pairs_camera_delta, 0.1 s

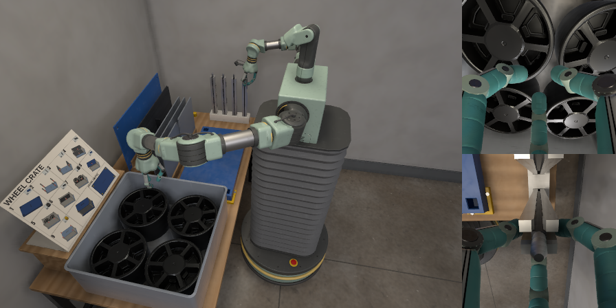R 105 -451 1884, -13 70 70, 67 -46 58, 19, tips 0 -24 146, 21 12 146, -4 2 145. L -338 116 1277, 2 73 68, 90 -31 30, 29, tips 0 23 146, 20 -11 147, -20 -11 147. Base. Camera 1892, -3 -73 -68

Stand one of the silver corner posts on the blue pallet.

R: position x=+0 y=+0 z=+0 rotation rx=+0.1 ry=+0.0 rz=+0.1 grip=-6 thumb thumb_x=+0 thumb_y=+29 thumb_z=-16 index index_x=-34 index_y=-20 index_z=-25 middle middle_x=+29 middle_y=-17 middle_z=-30 | L: position x=+0 y=+0 z=+0 grip=+1 thumb thumb_x=+0 thumb_y=+0 thumb_z=+0 index index_x=+0 index_y=+0 index_z=+0 middle middle_x=+0 middle_y=+0 middle_z=+0 | base forward=+0 left=+0 turn_left=+0.0
